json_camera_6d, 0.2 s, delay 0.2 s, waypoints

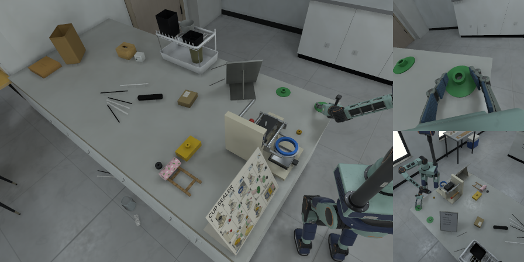R 835 -171 1562, 19 -29 94, 98 5 -19, 64. Base. Camera 1243, -11 -61 -78
{"arm": {"position": [0.835, -0.171, 1.562], "rotation": [-0.011, -0.954, -0.298, 0.981, 0.048, -0.187], "gripper": 0.064}, "base": [0.000, 0.000, 0.000]}

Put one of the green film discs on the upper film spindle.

{"arm": {"position": [0.836, -0.169, 1.567], "rotation": [-0.002, -0.956, -0.295, 0.983, 0.053, -0.176], "gripper": 0.024}, "base": [0.000, 0.000, 0.000]}
